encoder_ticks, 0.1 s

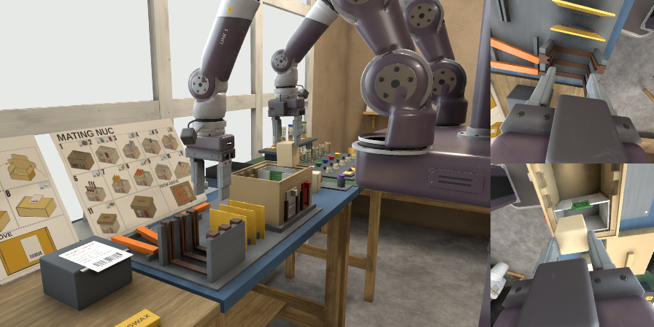R joints -15 20 24 95 0 44 -80, 428 -87 208, -6 -1 -100, 100 8 -6, 52. L joints 15 23 24 107 1 25 -101, 402 278 150, 1 -1 -100, -100 -8 -1, 56. Torso joints 757. Base. Camera -120 855 379, 58 -78 -21, -80 -60 -1
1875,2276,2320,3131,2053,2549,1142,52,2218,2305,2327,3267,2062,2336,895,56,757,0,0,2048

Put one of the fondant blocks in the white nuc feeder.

1876,2294,2329,3125,2053,2535,1138,42,2218,2306,2327,3266,2062,2336,894,56,757,0,0,2048
